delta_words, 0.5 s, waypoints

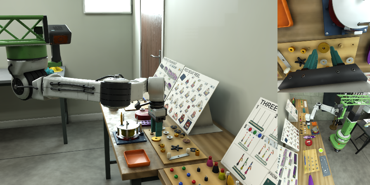R 79 513 1137, 0 100 0, -33 0 95, 43. Base. Camera 564, 0 27 96, 100 1 0

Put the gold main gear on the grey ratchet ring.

R down 3 open 9 B500500500
